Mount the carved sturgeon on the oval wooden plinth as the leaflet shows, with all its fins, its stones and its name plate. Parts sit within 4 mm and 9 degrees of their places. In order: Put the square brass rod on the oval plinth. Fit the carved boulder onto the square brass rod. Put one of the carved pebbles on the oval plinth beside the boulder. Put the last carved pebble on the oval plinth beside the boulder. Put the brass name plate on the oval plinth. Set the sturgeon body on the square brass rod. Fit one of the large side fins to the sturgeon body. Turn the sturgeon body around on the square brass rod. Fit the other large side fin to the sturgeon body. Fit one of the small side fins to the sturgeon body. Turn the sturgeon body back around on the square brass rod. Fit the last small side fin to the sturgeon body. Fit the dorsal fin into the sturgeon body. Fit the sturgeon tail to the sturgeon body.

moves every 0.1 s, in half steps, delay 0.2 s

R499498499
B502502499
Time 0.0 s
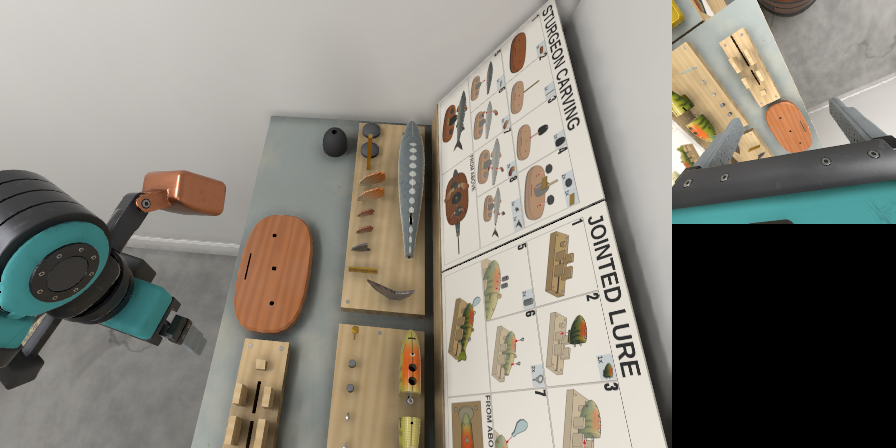C560 R444626284500600500405500533110

B508507495
B517515490
B525523485
B532529481
B538534477
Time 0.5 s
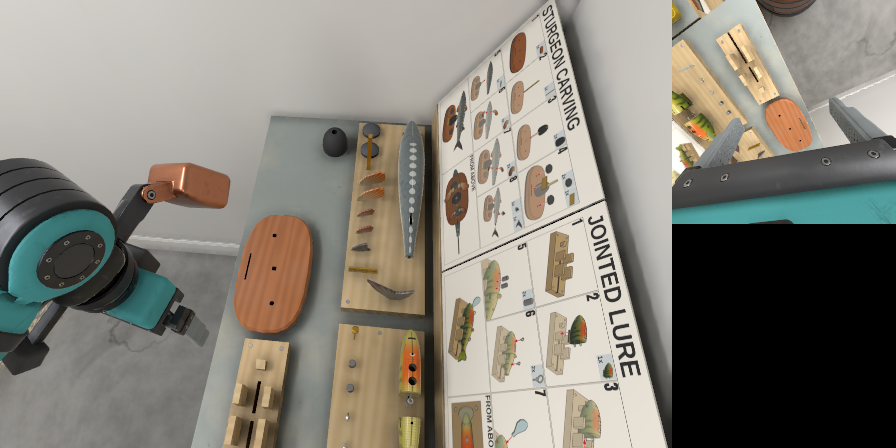C560 R444626290500600500406500535110

B544539474
B548542472
B550544470
B551544470
B551544470
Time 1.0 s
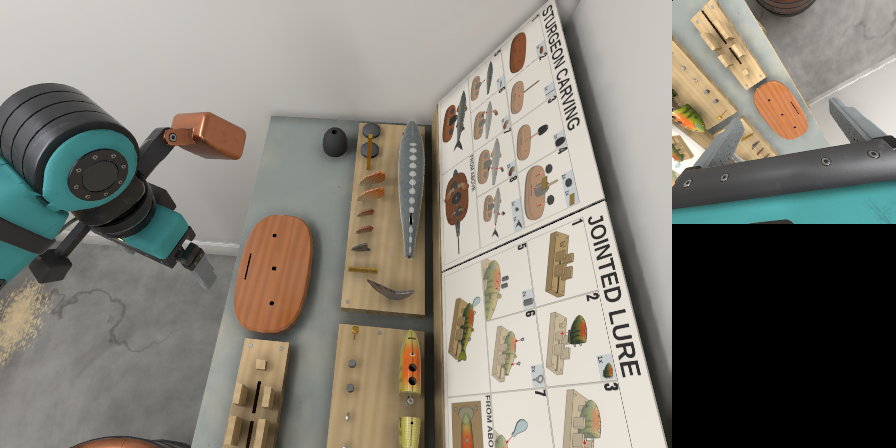C560 R445626309500600500410500543110

B548542472
B544539474
B539535476
B533530480
B526523484
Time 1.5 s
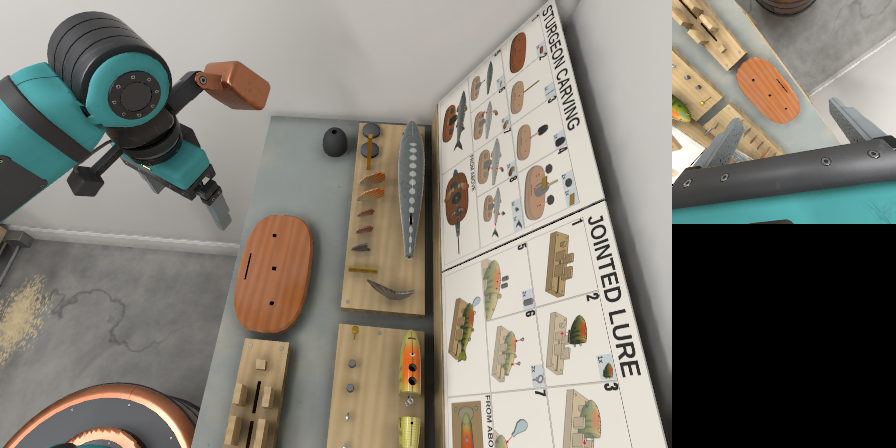C560 R448626332500600500415500553110

B518516489
B510509494
hold
hold
hold
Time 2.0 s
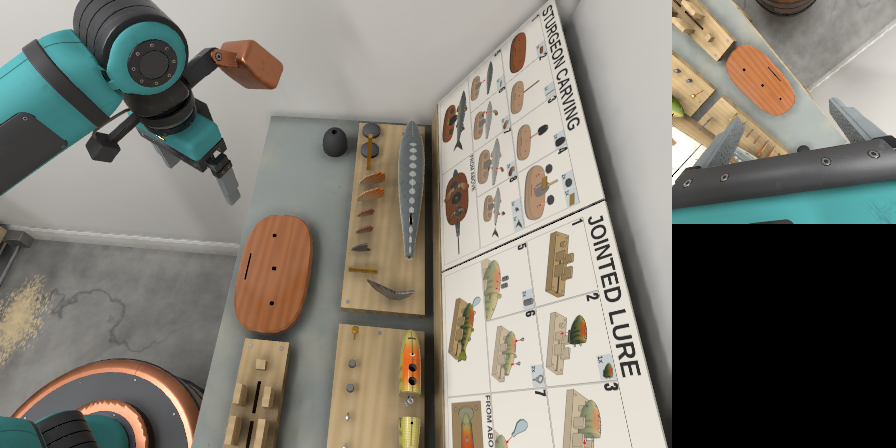C560 R449626340500600500417500556110

hold
hold
hold
hold
R507490507500504500497
R521482516500510500488
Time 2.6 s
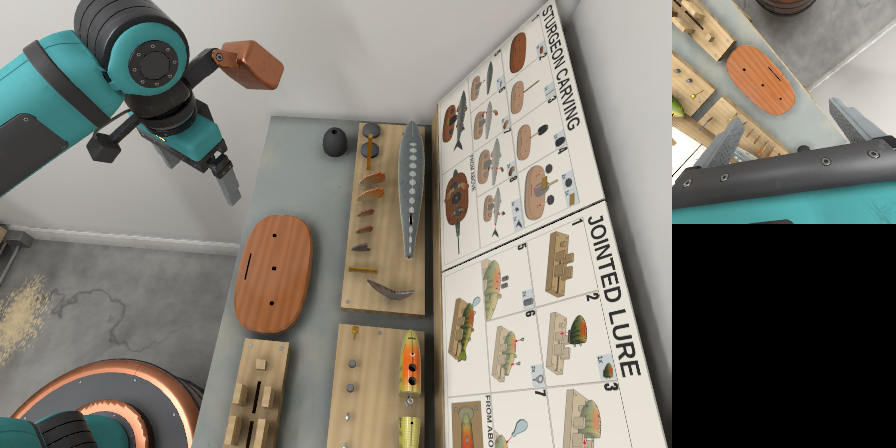C560 R450626340500600500417500556110

R545490537500522500500
R570504557500534500488
R593524576500546500500
R608538586500552500489
R614548591500554500500
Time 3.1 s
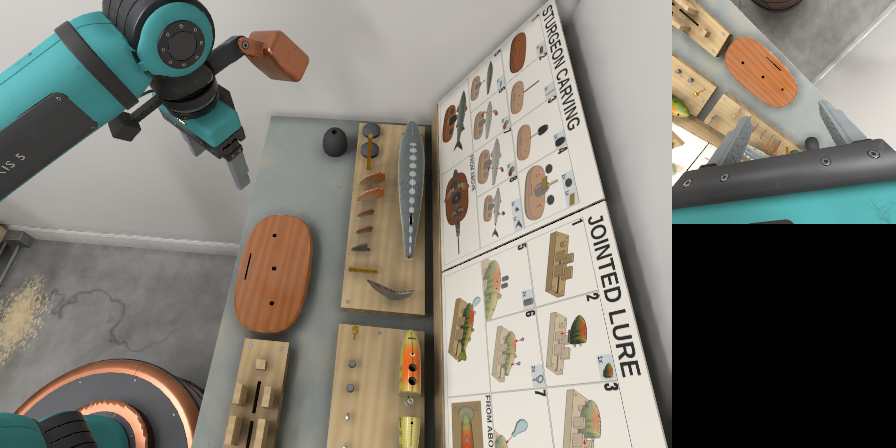C560 R460626348500600500428500569086

R614554591501554499489
R614556591501554499500
R614558591500554497489
R614562591499554499500
R613566590500554500489
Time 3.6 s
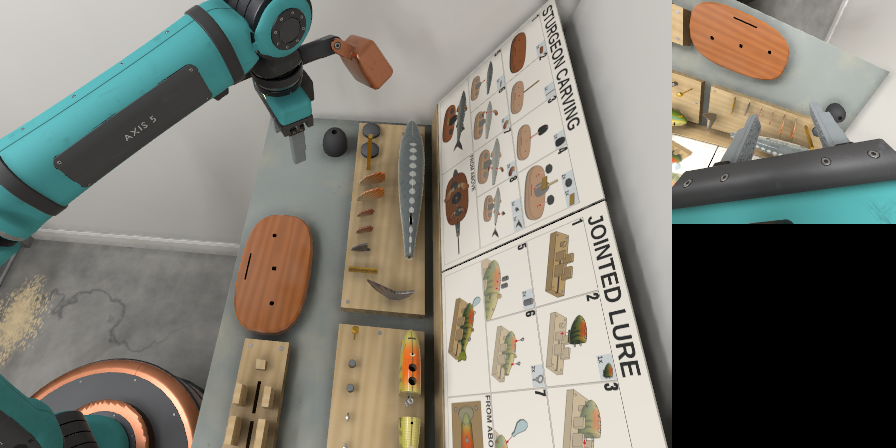C560 R484637367500600500460500592053

R610568590500554500500
R605570586501552499493
R595568577501546499500
R579566565501538499500
R556554545501526499500
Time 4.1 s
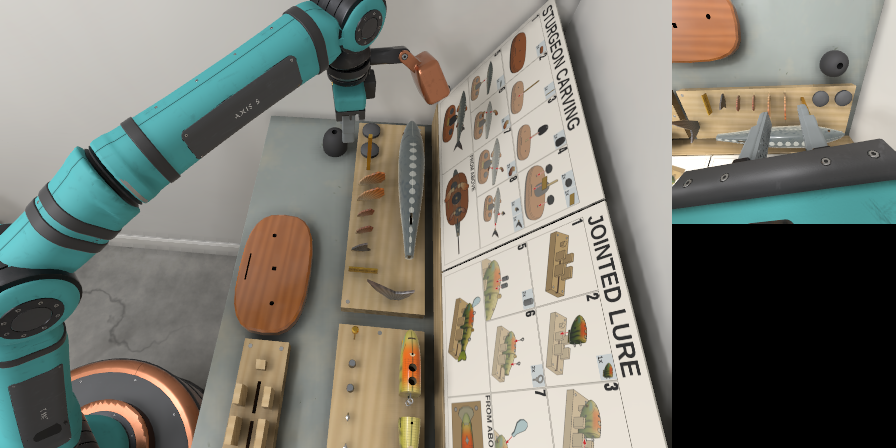C560 R505650385500600500494500600035

R534544528500516500500
R515524513499508499500
hold
R499502501
hold
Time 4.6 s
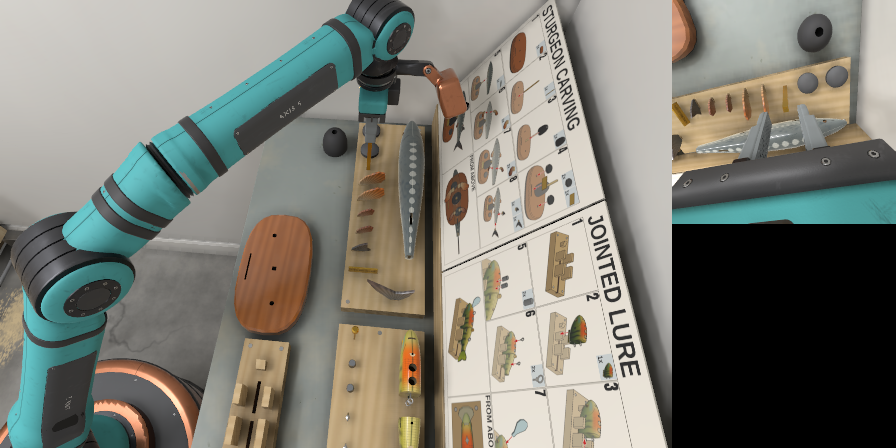C560 R515660393500600500510500599035

hold
hold
R497496500
R497498500500500500497
R497512500
R497530500500500500497
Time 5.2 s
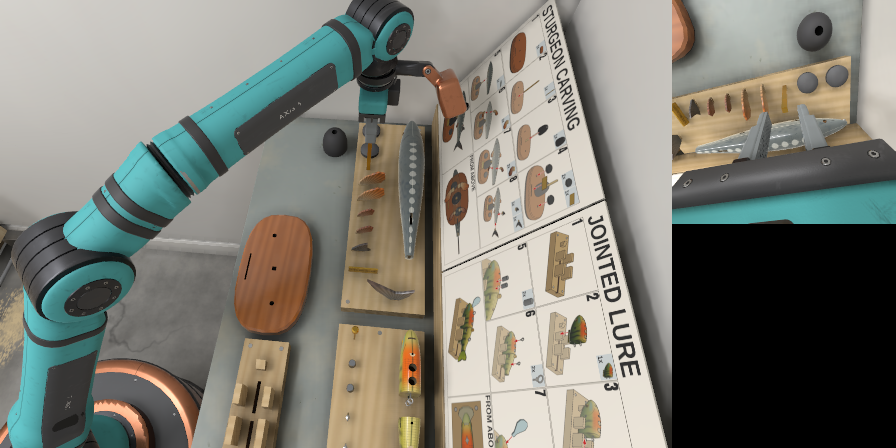C560 R515660393500600500510500599035

R497548500
R497558500
R496566502
R496566502501500499496
R497560500
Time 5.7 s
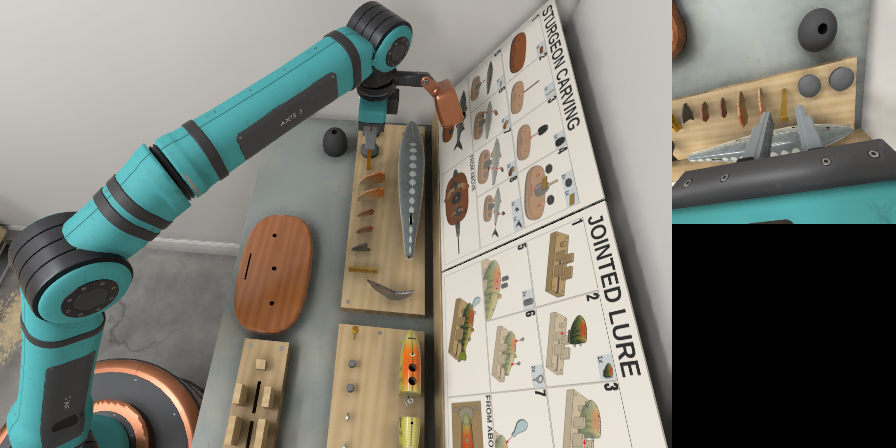C560 R515667393500600500510500599029

R497548500
R497530500
R497514500
hold
R497498497500500500475
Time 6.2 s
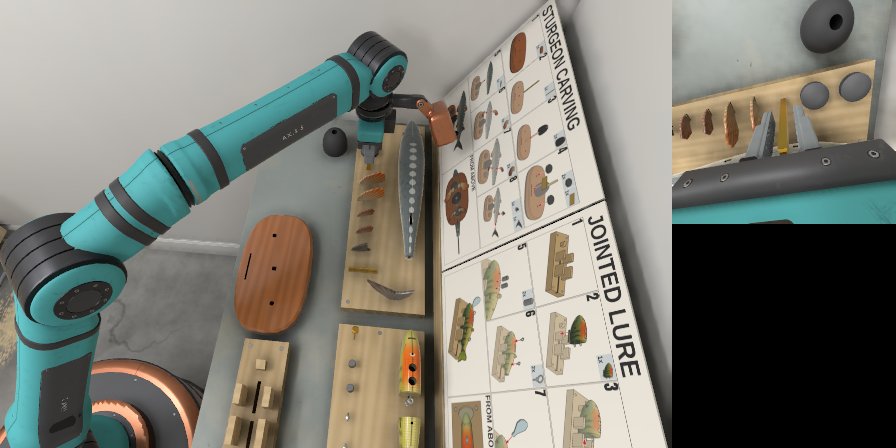C560 R515679393500600500510500599025

hold
hold
R497498500
hold
hold
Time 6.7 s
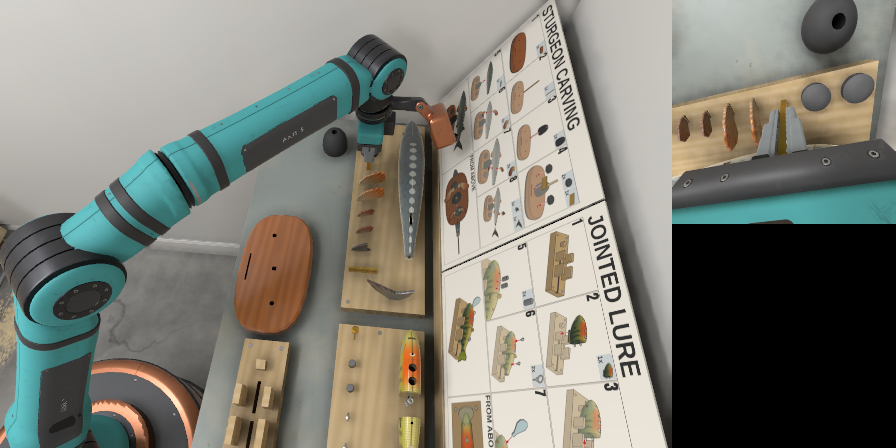C560 R515680393500600500510500599008

hold
R497484500
R497470500
R496452496
R488442489
R470444465
R445446435
R421458405
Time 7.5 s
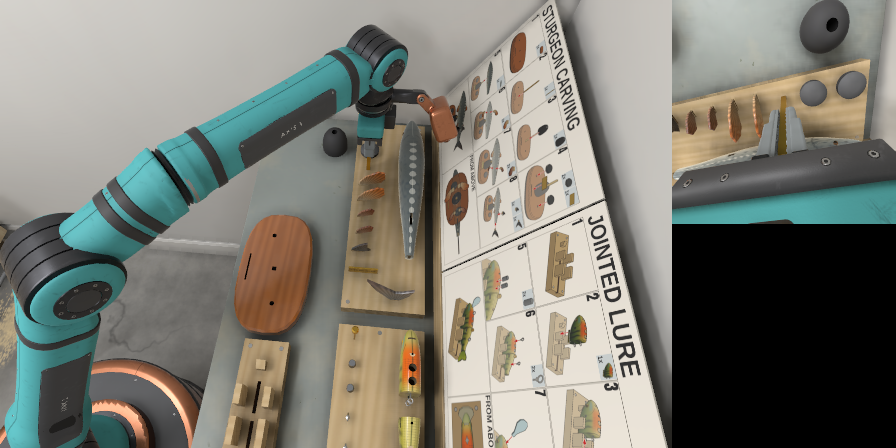C560 R515675393500600500510500599008

R406466386
R398478377
R395484374500502500500
R394490373
R392494371
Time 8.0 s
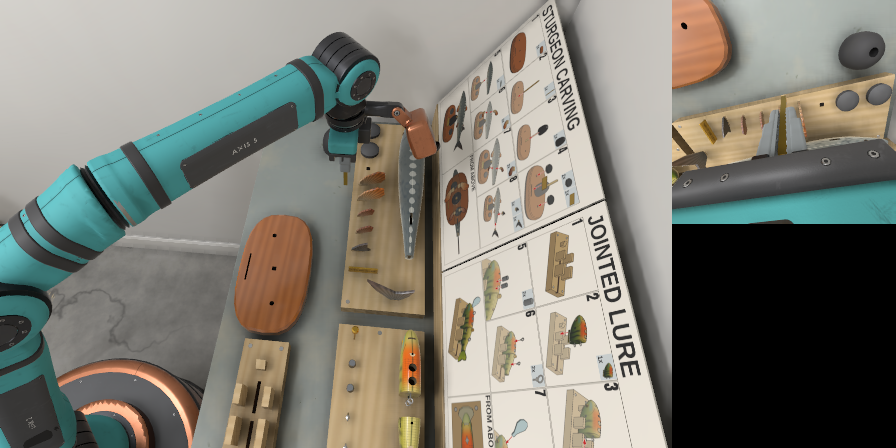C560 R500667374500600500510499599008

R392498371
R395504374
R403510384
R415518400
R438524426
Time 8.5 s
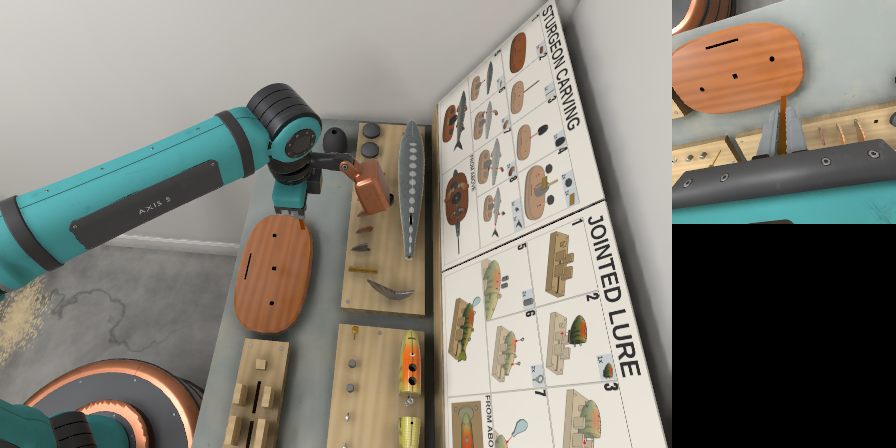C560 R479666348500600501511499599008

R459526453
R479518476
hold
R496500496
hold
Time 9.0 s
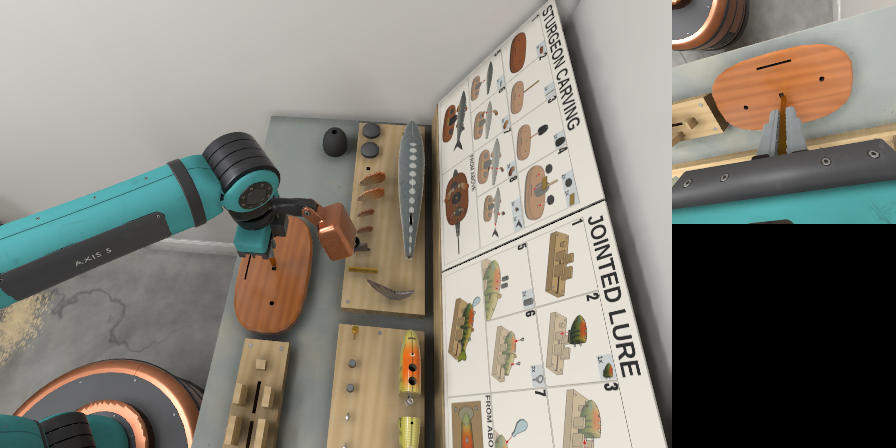C560 R467671333500600500511500599008

hold
hold
hold
R496496499
R496494499
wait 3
R497498500
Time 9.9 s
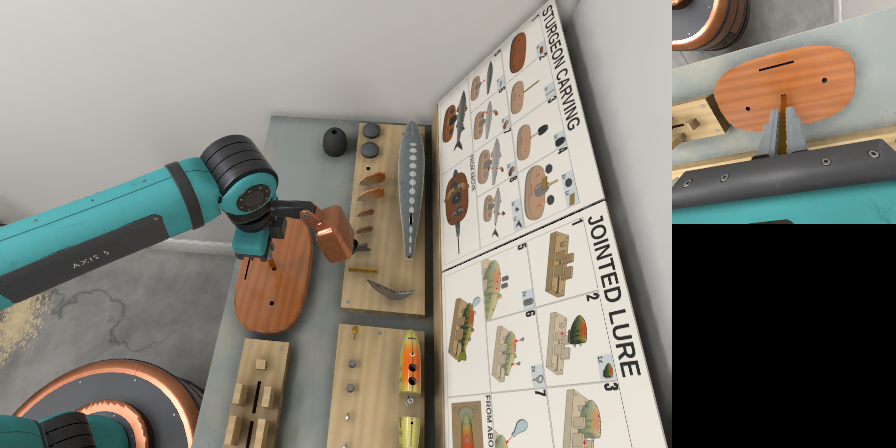C560 R466671332500600500511500599008

R497502500
R499506499
R499510499
R499512499
R499512499
R499510499
R497510500
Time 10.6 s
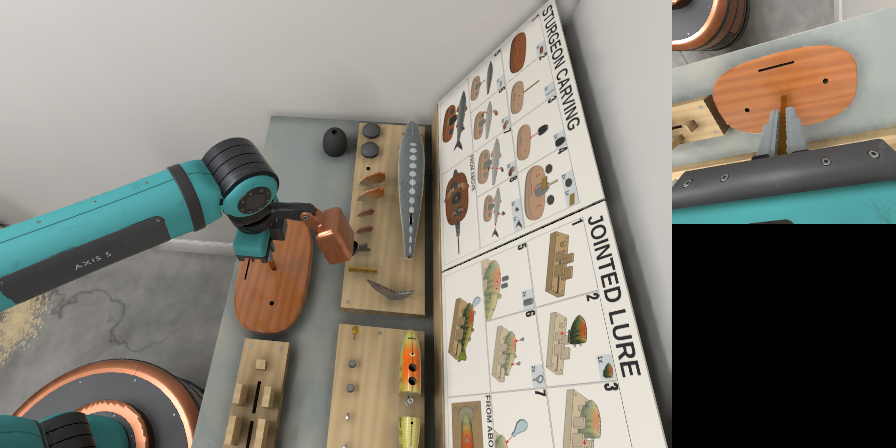C560 R467673332500600500511500599008

R497512500
R497512500
R497512500
R497512500
R497512500
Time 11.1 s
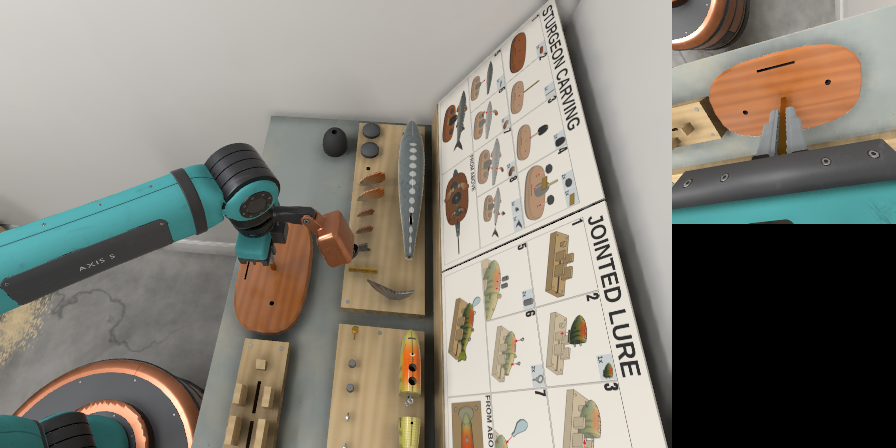C560 R467676332500600500511500599008

R497512500
R497510500
hold
hold
hold
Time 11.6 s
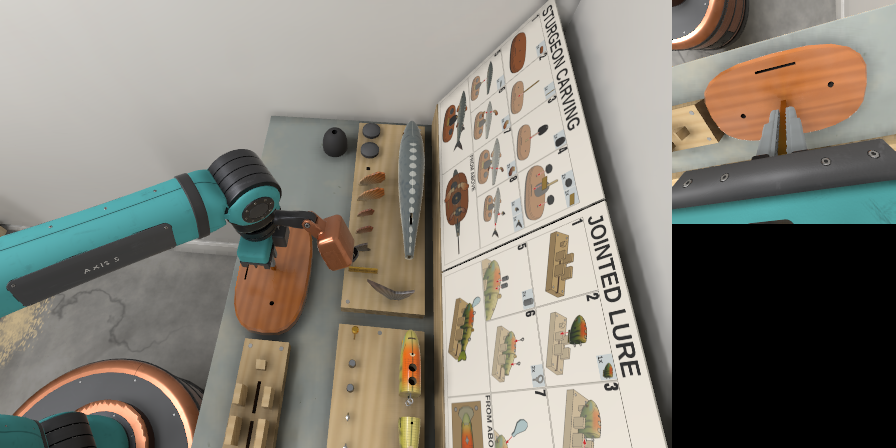C560 R467679332500600500511500599008

R497500500501500501521
hold
hold
hold
hold
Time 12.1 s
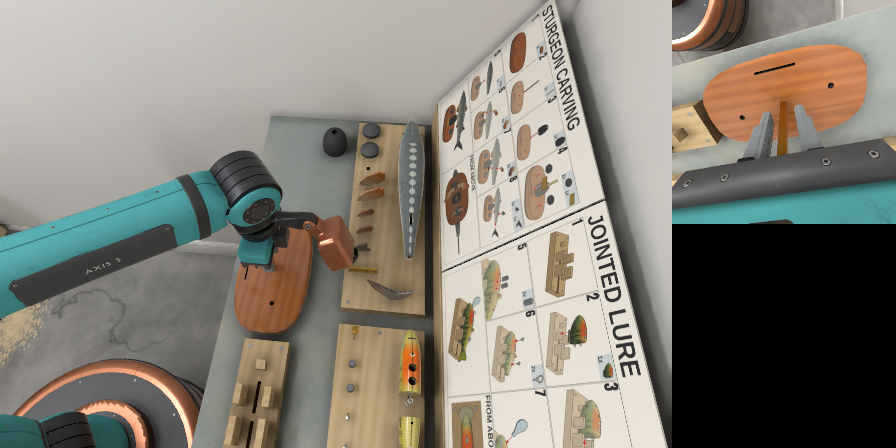C560 R467680333500600500511500599029

hold
R499484499
R499472499
R499458499
R496450499
R496448499
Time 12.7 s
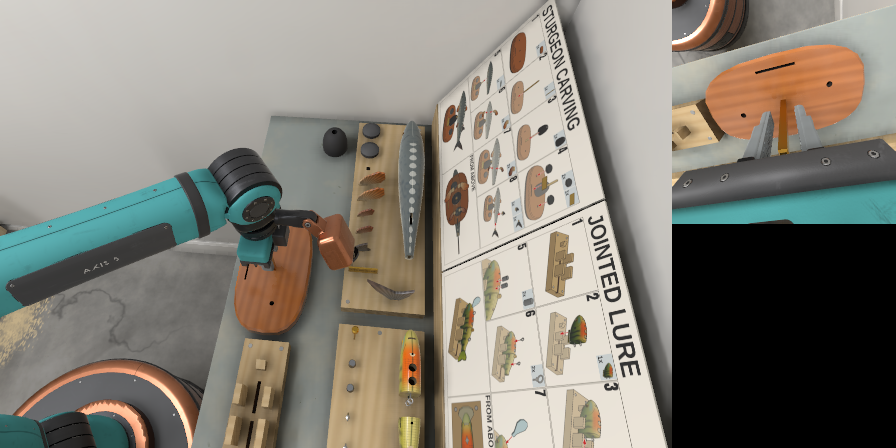C560 R467677332500600501511499599029

R497446500
R499444499
R500440503499498499503
R502434518500498494500
R506430541499496489508
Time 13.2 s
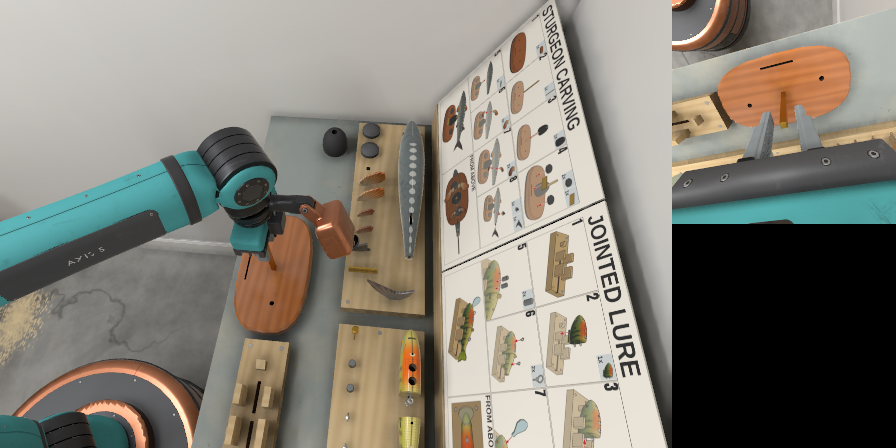C560 R467666332500600501511499599029

R513444573500494482500
R518462602500490473510
R523490628500488467500
R525510643501486463509
R527526650502486462500
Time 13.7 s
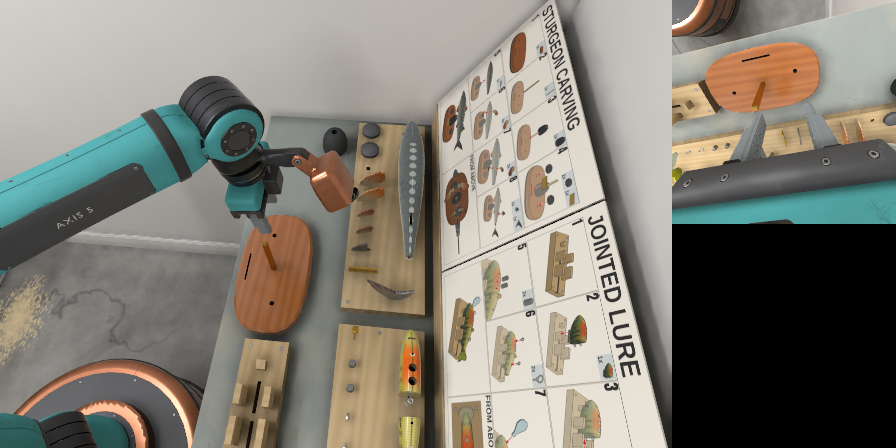C560 R469656345511599500507499600050

R528536651503486460509
R528546651503486460500
R530550650502486462509
R531554648502486462500
R535556644502486462506
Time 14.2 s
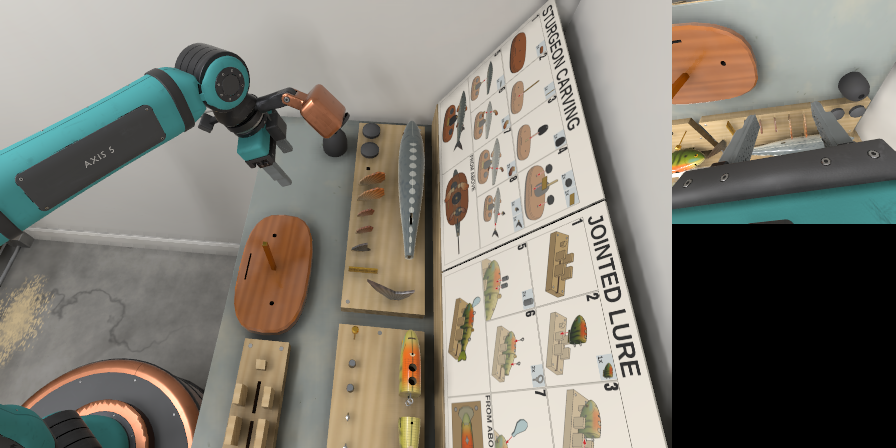C560 R476663379540592503495498600077

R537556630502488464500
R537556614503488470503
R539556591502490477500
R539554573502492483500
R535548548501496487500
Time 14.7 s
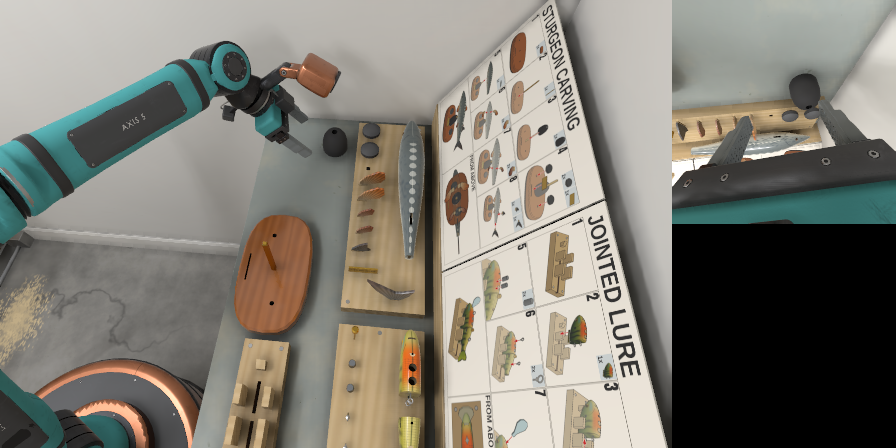C560 R482674403558581508487500599086

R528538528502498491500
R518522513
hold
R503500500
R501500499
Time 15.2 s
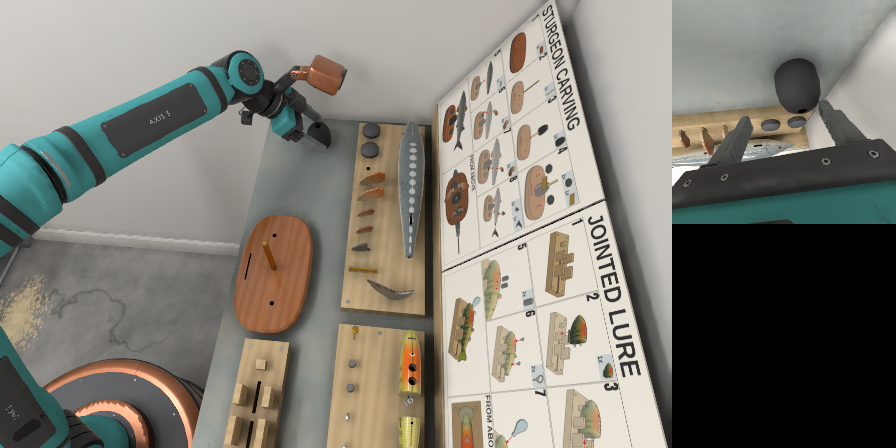C560 R488682412563577510485500599086

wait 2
R494488497
R486476498
R465466503
R447466511
R443488519
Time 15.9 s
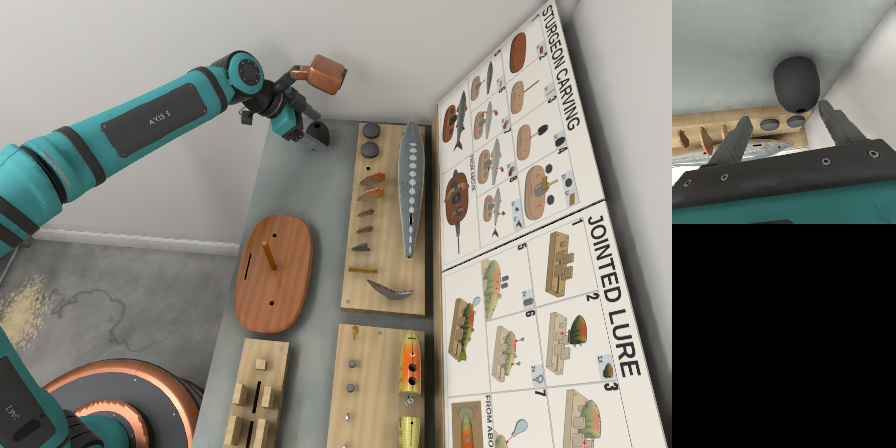C560 R488681412564577510485500599086

R453514522497500500500
R477530520
R496530513
hold
R503506500
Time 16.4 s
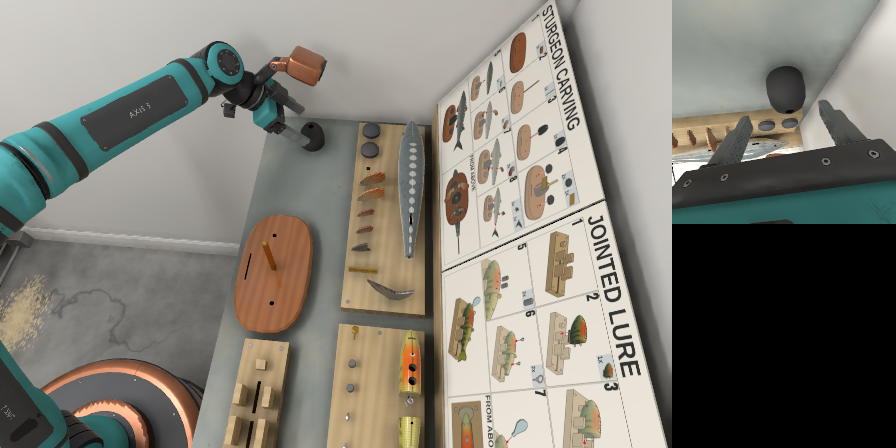C560 R479681416564577509485501599086

hold
hold
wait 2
R503496497
hold
hold
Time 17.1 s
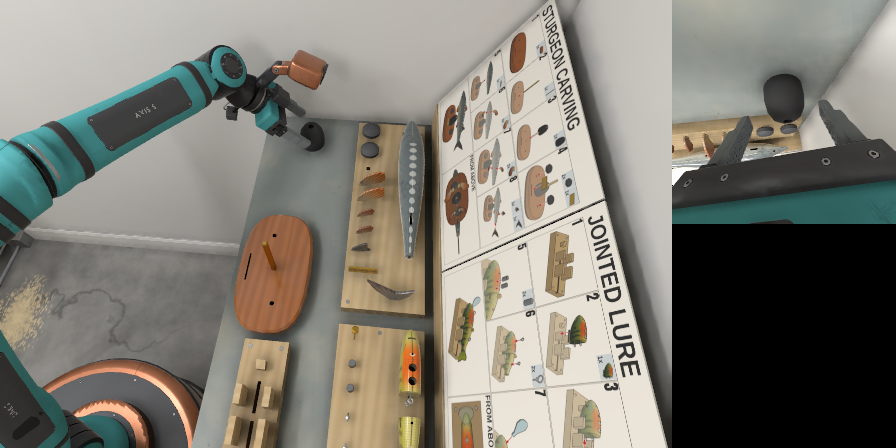C560 R479683416564577509485501599086

hold
hold
R486498498503500500500
R479502500503500500497
R486514501
R506530503500498500497
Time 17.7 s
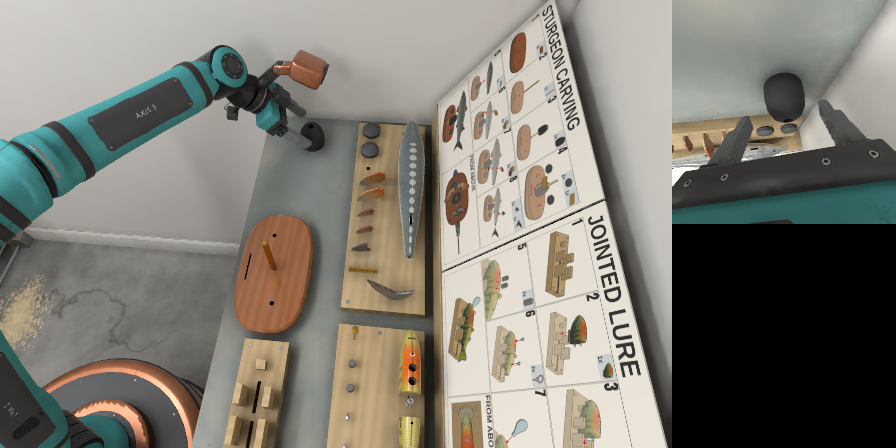C560 R479683416564577510485500599086

R523542504
R531544504
R530536503
R526530501
R516518501
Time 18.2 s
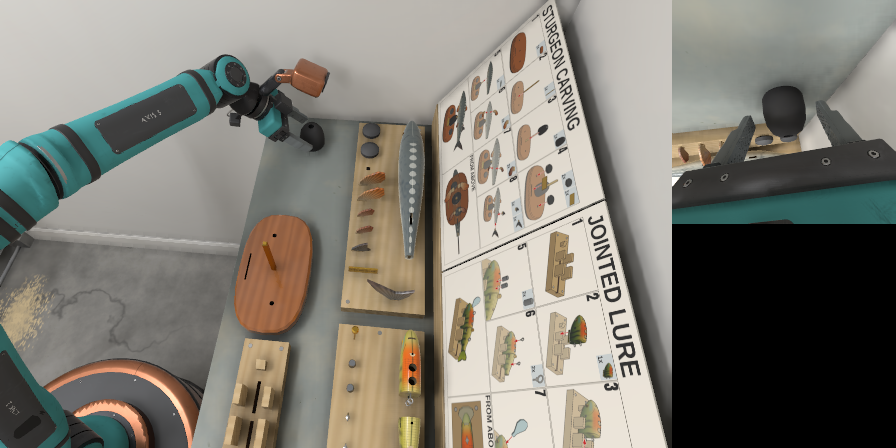C560 R481690417563577510484500599079

R507506501500500500497
hold
R499496499500500500460
R499498499501500501460
R499498499501500501460
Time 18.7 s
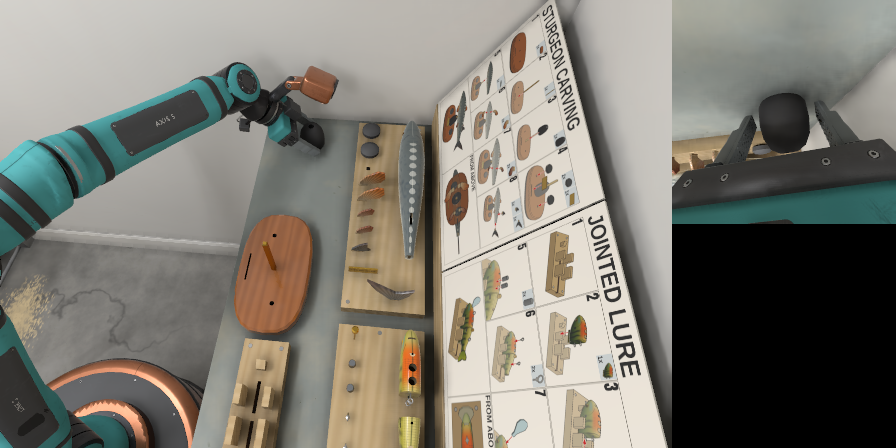C560 R484693418563577510484500599066

R499498499500500500490
R499498499500500500490
R499498499501500499490
hold
hold
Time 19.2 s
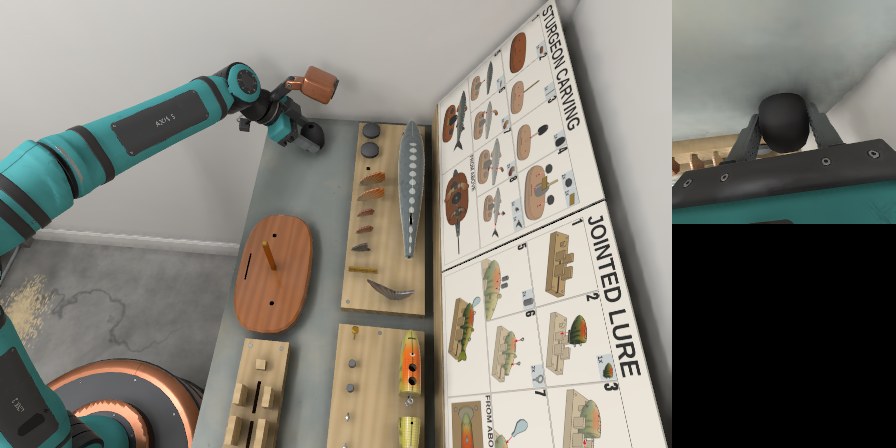C560 R484693418563577510484500599056

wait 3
R499486499
R498470496
R496452483500502500500
R492438464500504500500
R486432431500506500500
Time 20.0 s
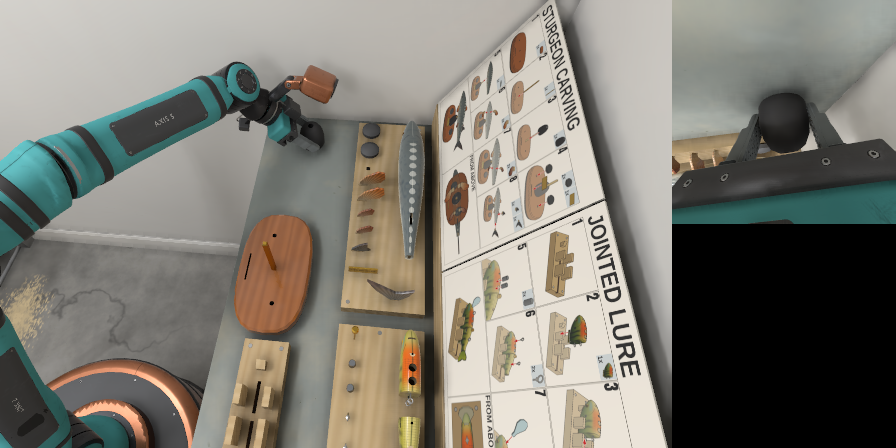C560 R484691417563577511484499599056

R482430403500508500500
R476428379500510500500
R474430367500512500500
R471434361500514500500
R471438359500514500500
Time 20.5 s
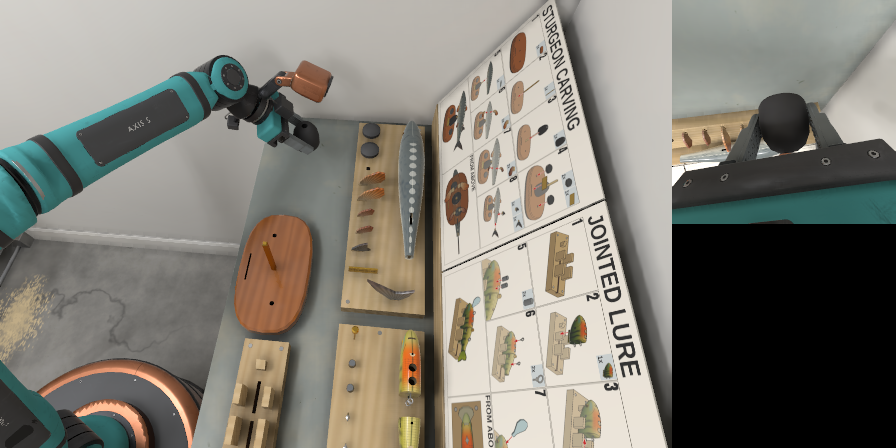C560 R481677401564576508489499599056

R471442356499514499500
R469442354499512499500
R469444354499512499500
R468446353499514501500
R469450352499514501500
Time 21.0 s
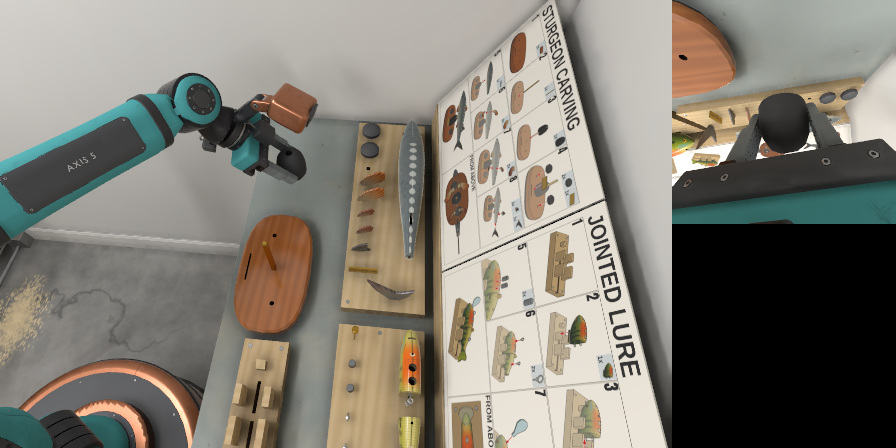C560 R476666375565576503497499600056

R469454354500514500500
R470464363500512500500
R474474380500512500500
R482492409
R487506440
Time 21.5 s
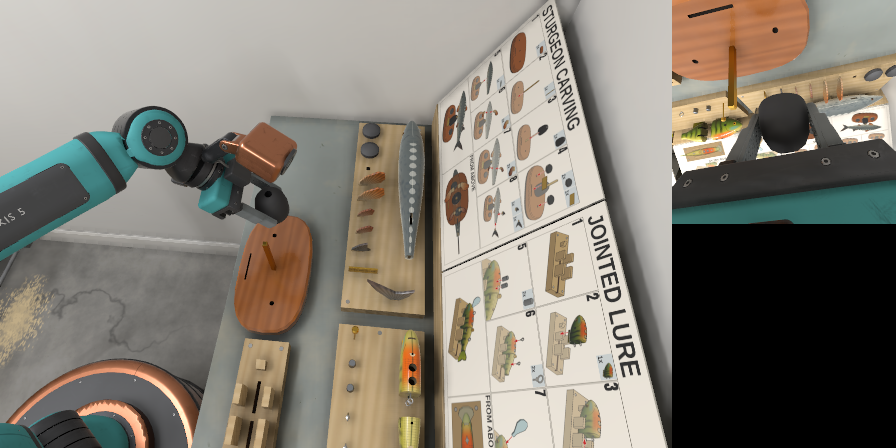C560 R470657345565576497506498600056

R493508469
R496504486499502499500
hold
hold
hold
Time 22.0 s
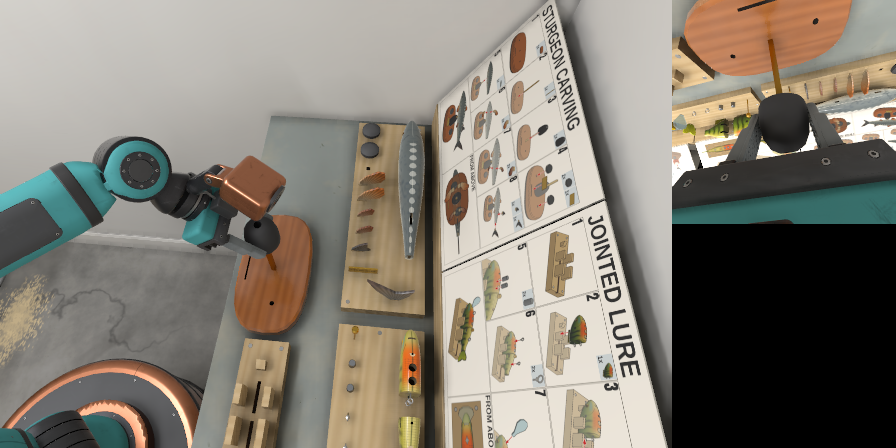C560 R468657332564576494510499599056

R499498499
R497502500
R497506500499500501500
R497508500
R497510500
R499510499
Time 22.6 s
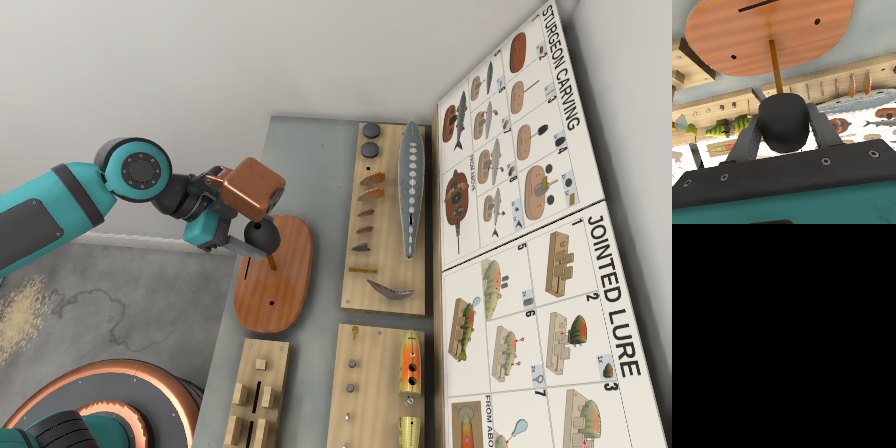C560 R468658332564576494510500599056

R499510499
R499510499
R499508499
R499506499
hold
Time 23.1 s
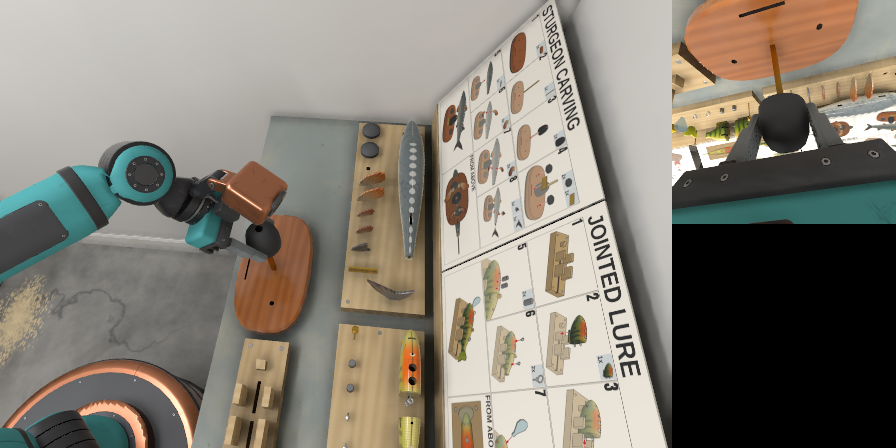C560 R468660332564577494510500599056

hold
hold
hold
R499510499
R499526499
R499546499
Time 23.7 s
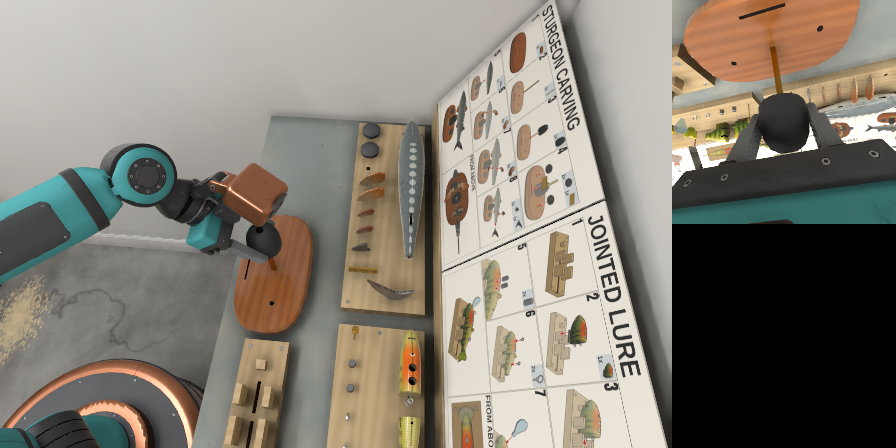C560 R468661332564577494510500599056

R499560499
R499568499
R497570497
R496568499
R496562499
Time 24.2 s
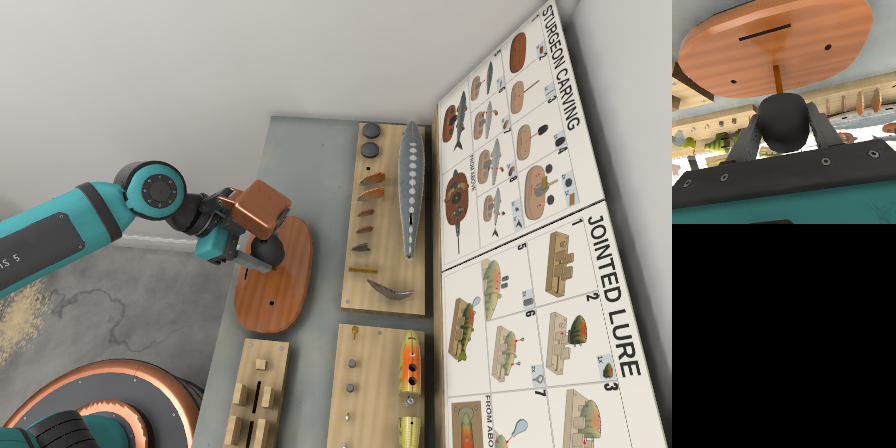C560 R468672332564576493510500599056

R497550500
R499536499
R499524499
R499516499
hold
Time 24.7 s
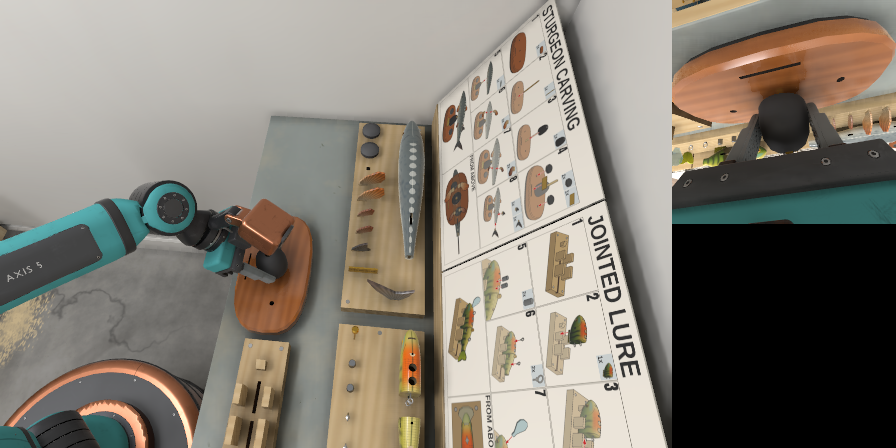C560 R468684332564577494510500599056

R499504499
hold
hold
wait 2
R499498499500500500524
hold
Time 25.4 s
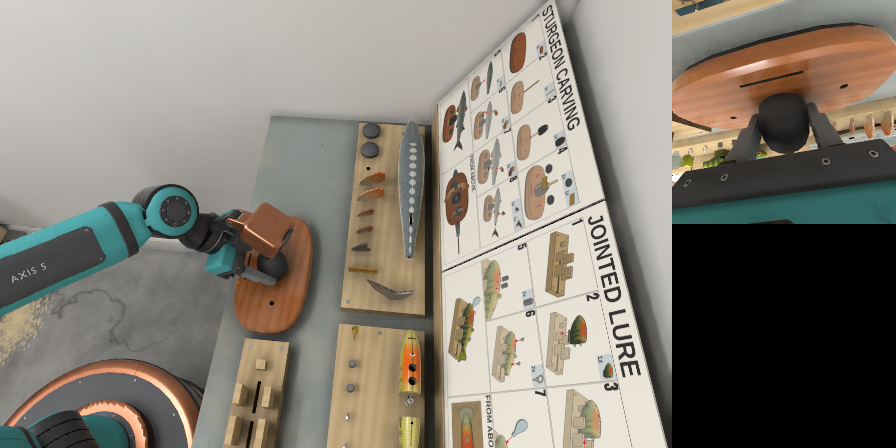C560 R468686332564577494510500599056

hold
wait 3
R490488499
R483478501
R473466503
R468462503
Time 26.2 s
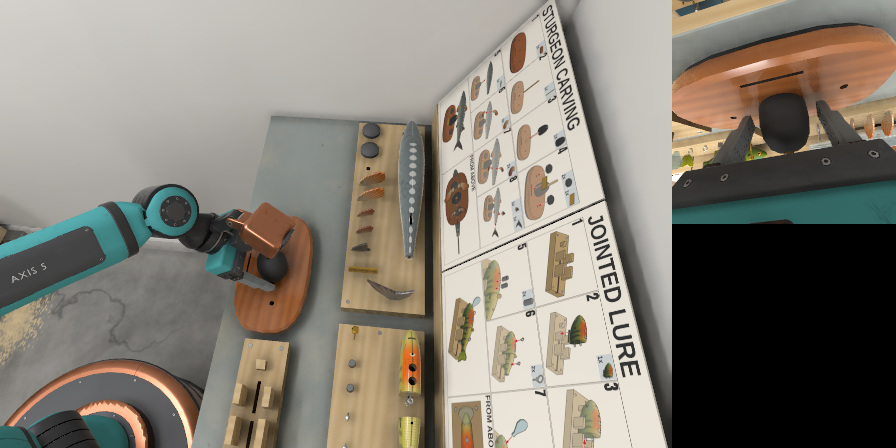C560 R468685332564577493510500599080

R466458505
R470456513501502501496
R481452542504506504500
R496452574507512507495
R519460605512516511500
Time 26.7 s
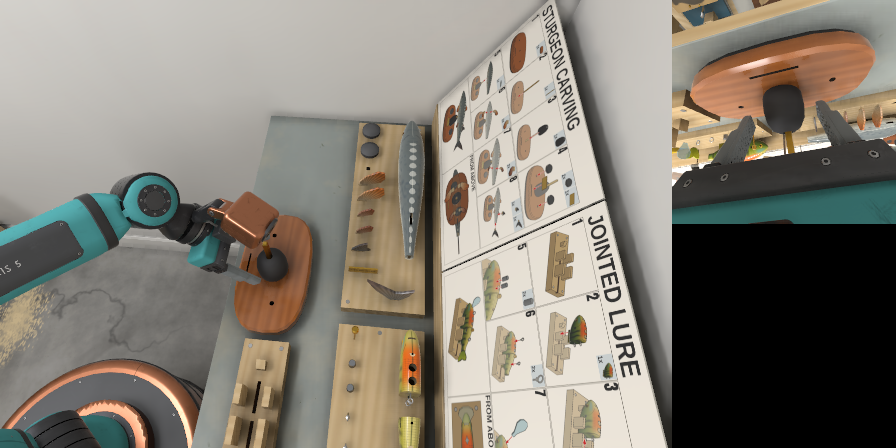C560 R462678333564577493511500599076

R537468627515520513496
R553476636515522513500
R564482635515522513497
R575490629512522513500
R586496623509524516500
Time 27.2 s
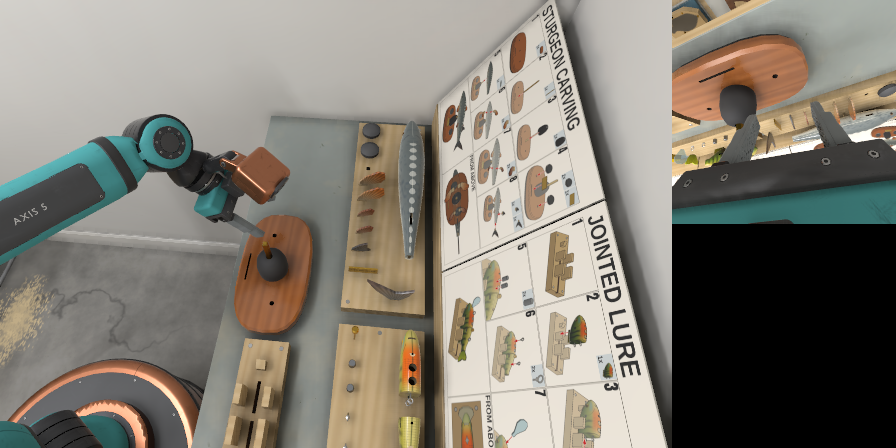C560 R466670354557582493522493597067

R596502615507524517500
R604508609504524517496
R610512602502522515500
R613516596501522517500
R614522591498522517500
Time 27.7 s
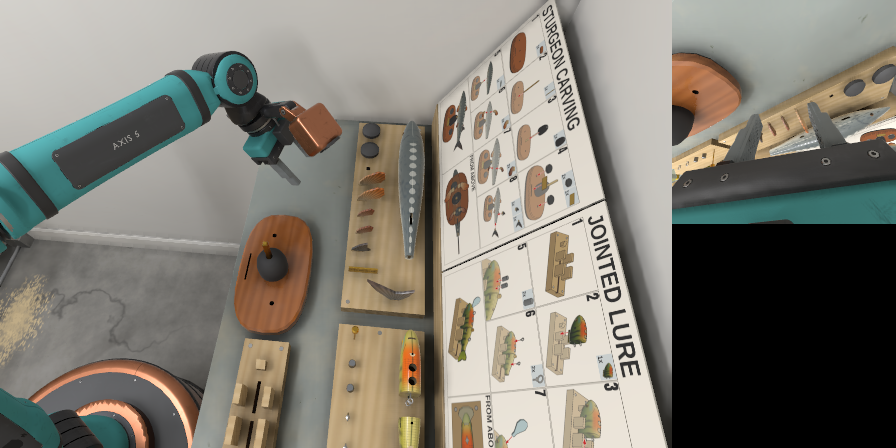C560 R483670380546588489540491591060

R614528586498522517500
R602534575498520514500
R585538560499516513497
R560538541
R538534523500506503500
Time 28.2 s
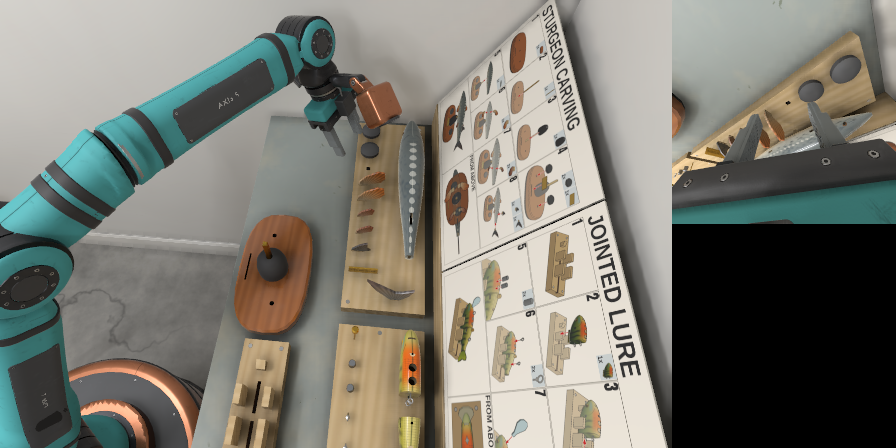C560 R507675399532593482554498584060

R518522510
R504510504500502500500
hold
hold
hold
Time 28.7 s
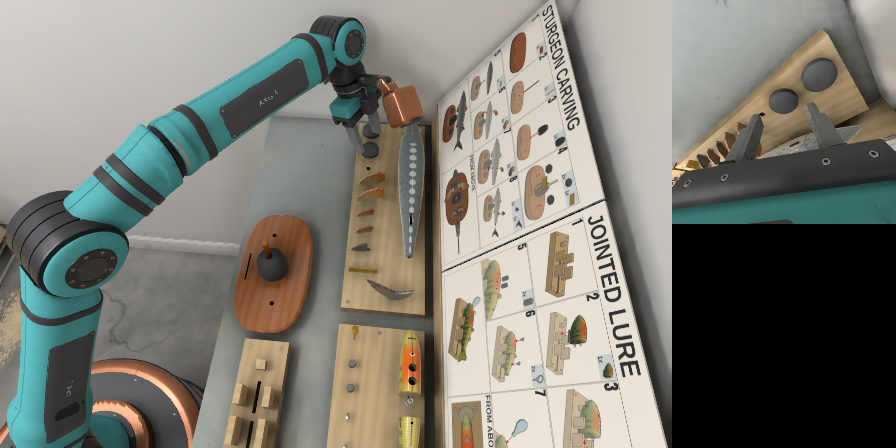C560 R515682405528594480559500581057

hold
hold
hold
R496496499
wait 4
R500512497
R503524497500500500497
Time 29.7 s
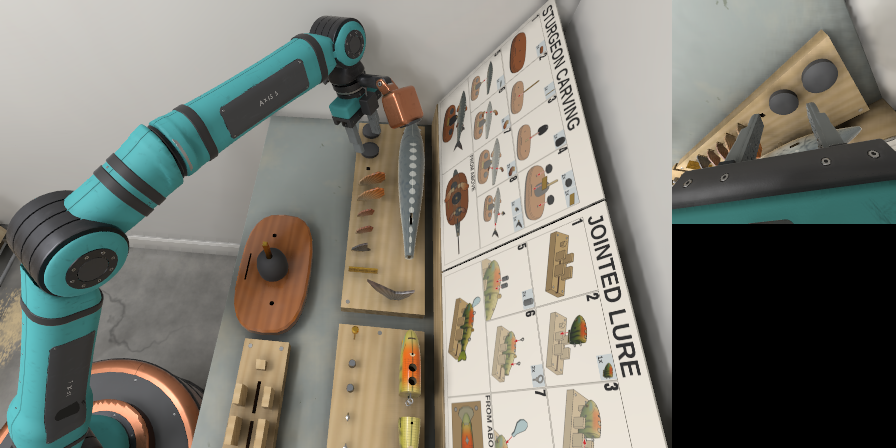C560 R515682405528594480559500581057

R504536496
R504534496
R501524496
hold
hold
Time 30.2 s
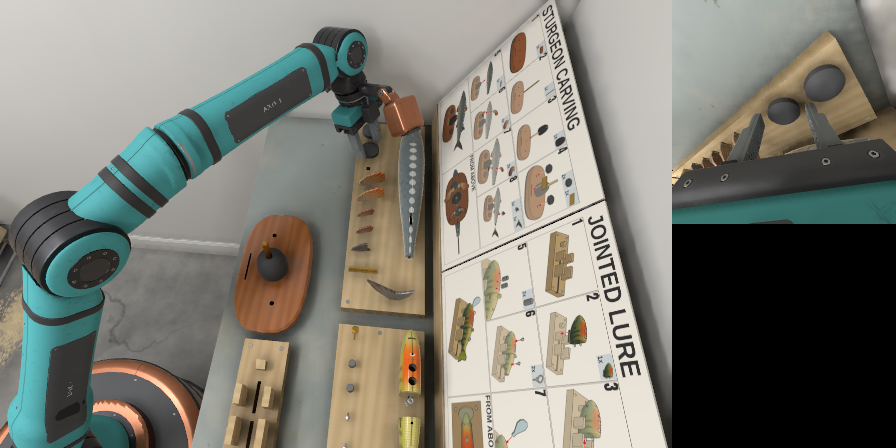C560 R516688405527594480559500581054

R497496500500500500460
R497496500500500500460
R497496500500500500460
R497498500501500499490
R499496499501500499490
